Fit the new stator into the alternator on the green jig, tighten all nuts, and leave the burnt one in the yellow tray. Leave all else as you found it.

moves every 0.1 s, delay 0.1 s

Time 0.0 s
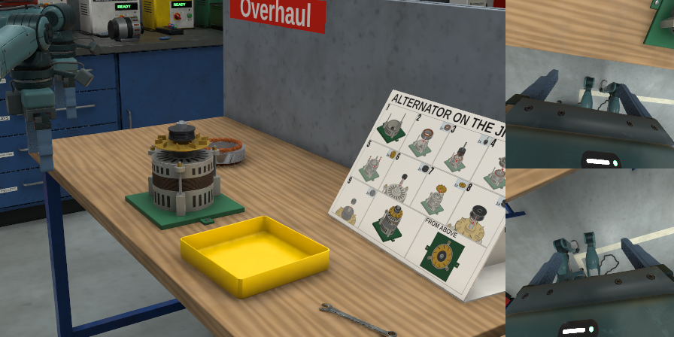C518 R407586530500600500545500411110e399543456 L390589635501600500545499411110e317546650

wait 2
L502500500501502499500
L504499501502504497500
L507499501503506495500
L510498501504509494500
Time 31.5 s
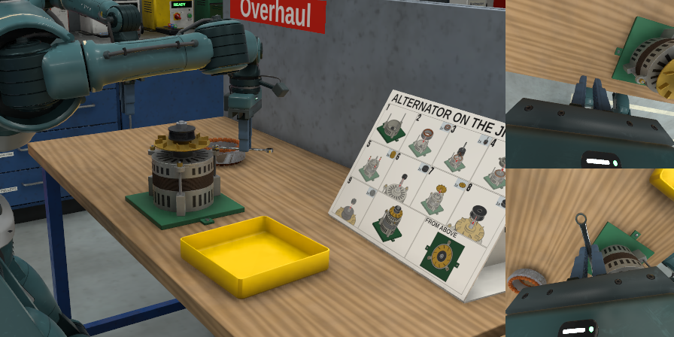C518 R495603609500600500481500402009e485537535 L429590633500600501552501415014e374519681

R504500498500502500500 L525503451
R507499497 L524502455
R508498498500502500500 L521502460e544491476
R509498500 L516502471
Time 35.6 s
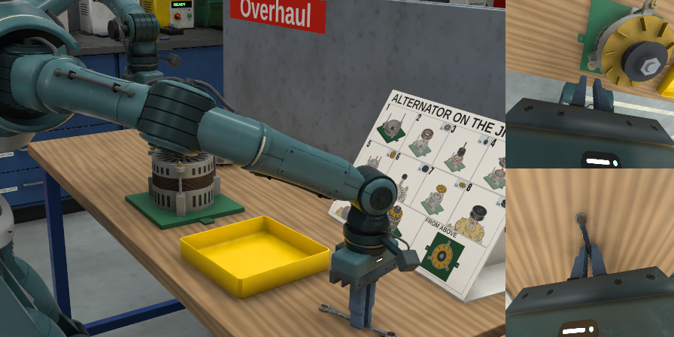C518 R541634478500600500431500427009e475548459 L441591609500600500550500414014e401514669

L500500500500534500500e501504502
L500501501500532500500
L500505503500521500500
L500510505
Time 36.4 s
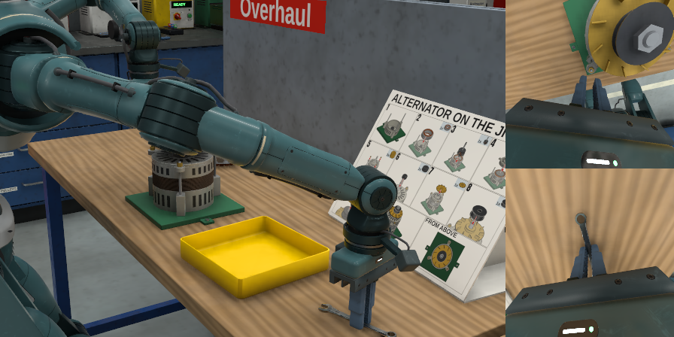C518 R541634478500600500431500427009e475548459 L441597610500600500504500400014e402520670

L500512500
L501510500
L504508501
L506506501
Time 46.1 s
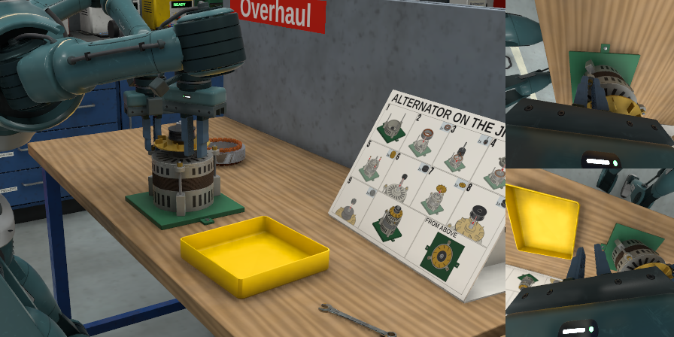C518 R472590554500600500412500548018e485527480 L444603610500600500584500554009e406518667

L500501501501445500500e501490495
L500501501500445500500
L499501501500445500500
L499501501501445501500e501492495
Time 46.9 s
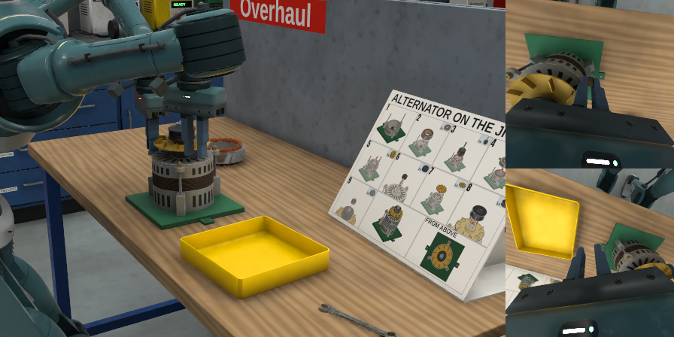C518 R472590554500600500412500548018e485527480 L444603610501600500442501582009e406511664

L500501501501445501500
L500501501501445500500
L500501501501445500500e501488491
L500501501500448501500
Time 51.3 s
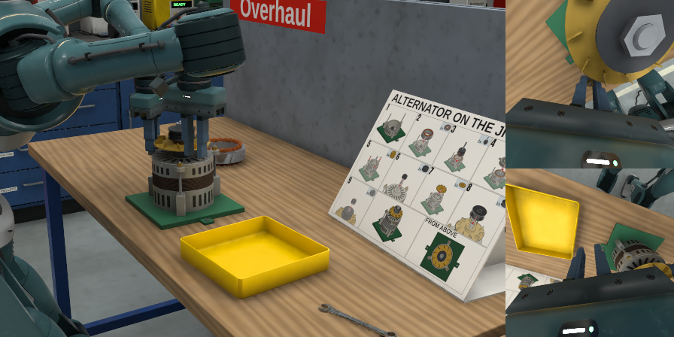C518 R472590554500600500412500548018e485527480 L444603610500600500472500404010e405525670

hold
L500500501500496500500e500495498
L500500501500477500500
L500500501500457500500
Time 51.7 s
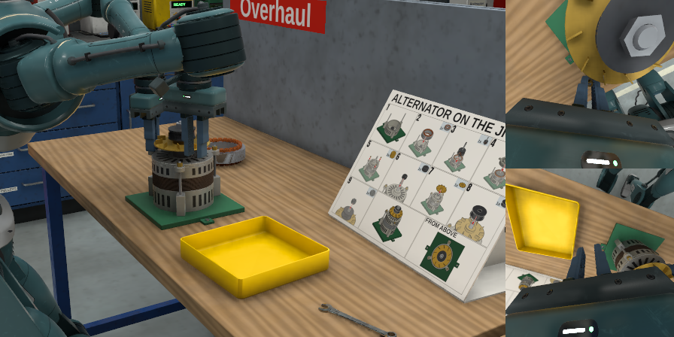C518 R472590554500600500412500548018e485527480 L444603610500600500477500403009e405524670

L500500501500447500500
L500500501500446500500e500495498
L500500501500445500500
L500500501501445500500
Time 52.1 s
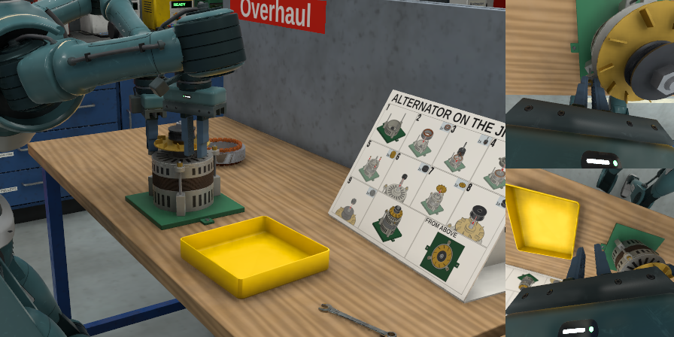C518 R472590554500600500412500548018e485527480 L444603610500600500550500414009e405522669

L500500501501444500500e501494497
L500500501501445500500
L500501501501445500500
L500501501500445500500e500493497
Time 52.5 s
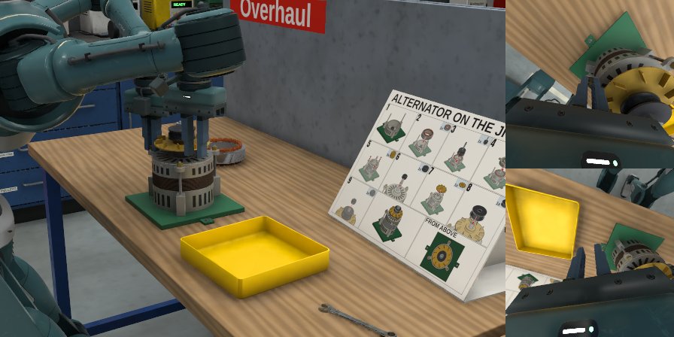C518 R472590554500600500412500548018e485527480 L444603610500600500597500477009e405521669

L500501501500445500500
L500501501501445500500
L500501501501445501500
L500501501500445501500e501492496
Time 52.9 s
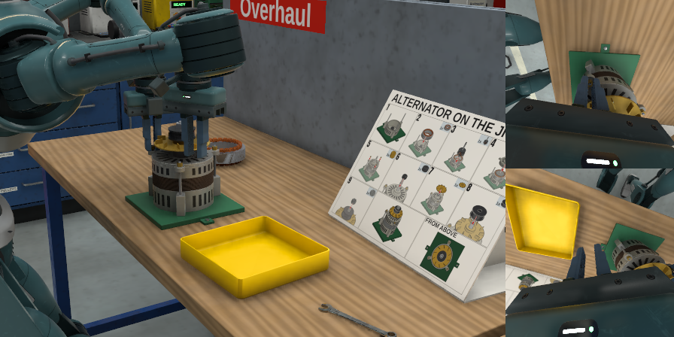C518 R472590554500600500412500548018e485527480 L444603610500600500584500554009e406518667

L500501501501445500500
L500501501501445500500
L500501501500445500500
L500501501501445500500e501492496
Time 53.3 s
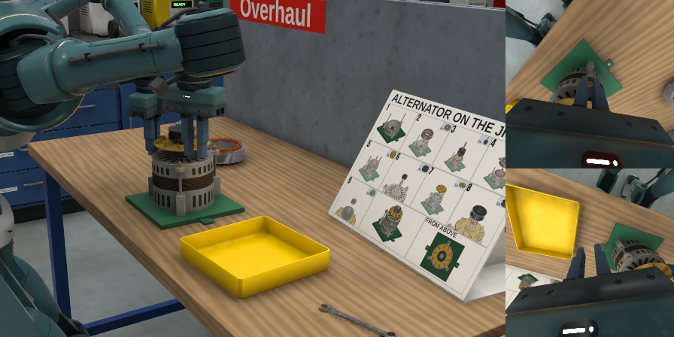C518 R472590554500600500412500548018e485527480 L444603610500600500519500598009e406515666

L500501501501445501500
L500501501500445501500e501490494
L500501501500445500500
L500501501501445500500
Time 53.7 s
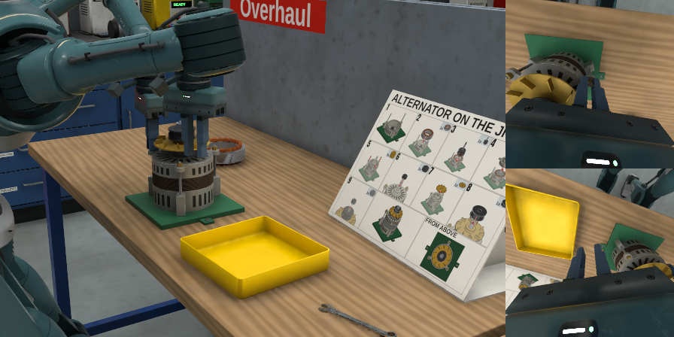C518 R472590554500600500412500548018e485527480 L444603610500600499442501582009e406511664

L500501501501445500500
L500501501501445500500
L500501501501445500500e501488491
L500501501500449500500
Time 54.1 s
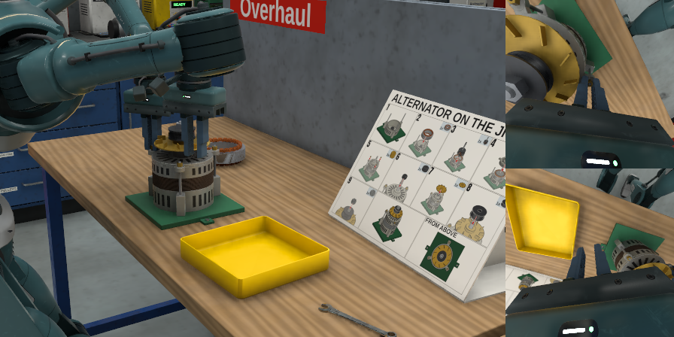C518 R472590554500600500412500548018e485527480 L444603610500600500401500515009e406507661

L500501501500467501500
hold
hold
hold
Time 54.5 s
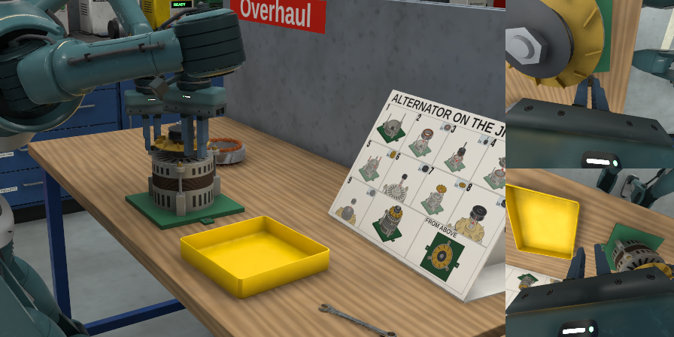C518 R472590554500600500412500548018e485527480 L444603610500600499403500476009e406506660

L500501501501500500510
L500501501501500500505
hold
hold
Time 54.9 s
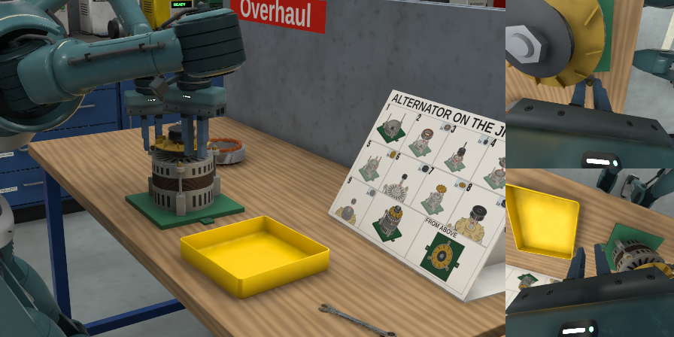C518 R472590554500600500412500548018e485527480 L444603610500600500403500476014e406506659

L500500500500513500500
L500500500500534500500
L500500500499549500500
L500500499499554500500e500509506
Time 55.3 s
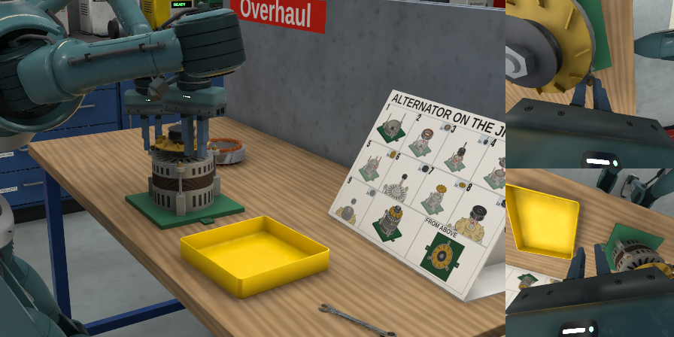C518 R472590554500600500412500548018e484527480 L444603610500600500401500517014e406508662

L500500500500555500500
L500500499500556500500
L500500500500555500500
L500500500500555500500
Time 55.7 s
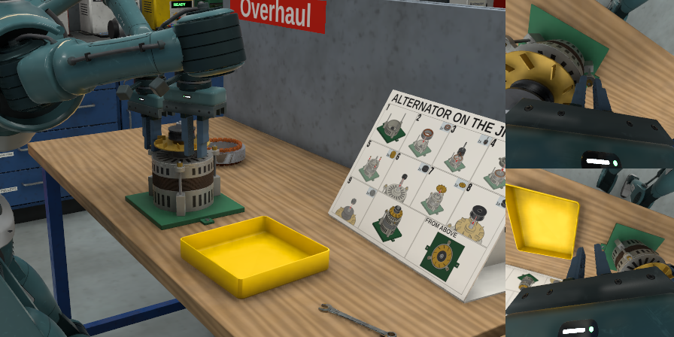C518 R472590554500600500412500548018e485527480 L444603610500600500444500583014e406512664

L500500500500555500500e500507504
L500500500500555500500
L500500500499555500500
L500501500499555500500e499507503
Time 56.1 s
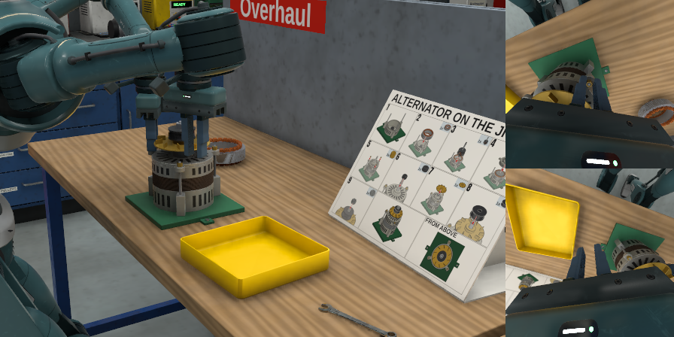C518 R472590554500600500412500548018e485527480 L444603610500600500521500598014e406516666

L500501500500555500500
L500500500500555500500
L500500500500555500500
L500501500500555500500e500506503
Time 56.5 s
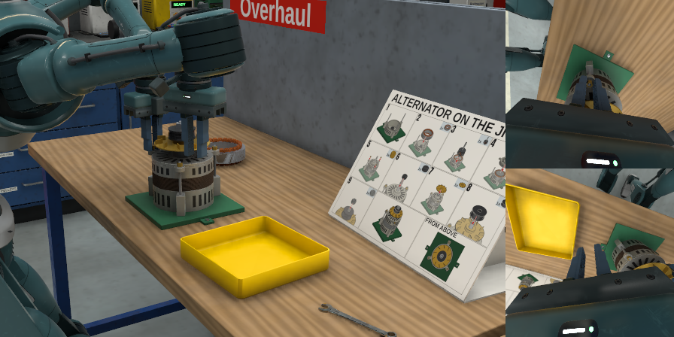C518 R472590554500600500412500548018e485527480 L444603610500600500585500552014e405519668

L500500500499555500500
L500500499499555501500e500504502
L500501500500555500500
L500500500500555500500
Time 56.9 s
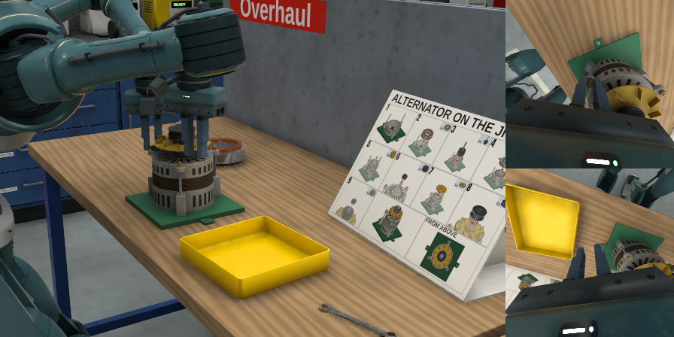C518 R472590554500600500412500548018e485527480 L444603610500600500597500475014e405521669

L500500500500555500500e500503501
L500501500500555500500
L500500500500555500500
L499500500499555501500
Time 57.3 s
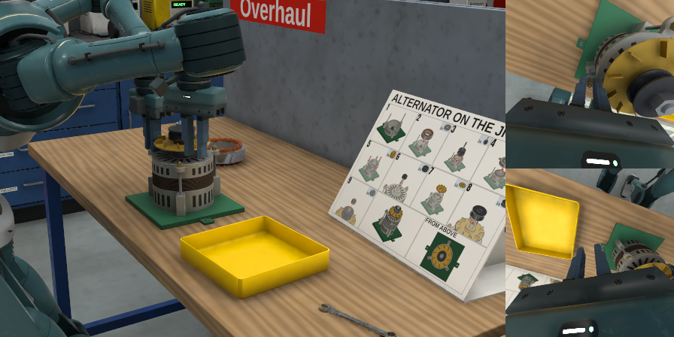C518 R472590554500600500412500548018e485527480 L444603610500600500549500413014e405523670

L500500500499555501500e500504501
L500501500500555500500
L500500500500543500500
L500500500500522500500
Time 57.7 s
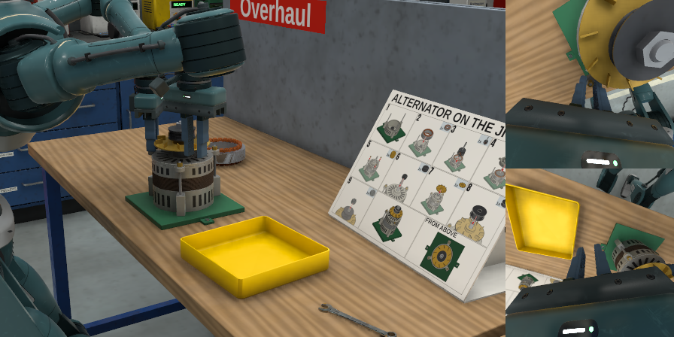C518 R472590554500600500412500548018e485527480 L444603610500600500477500403014e405525670

hold
hold
L500500499500499500486
hold
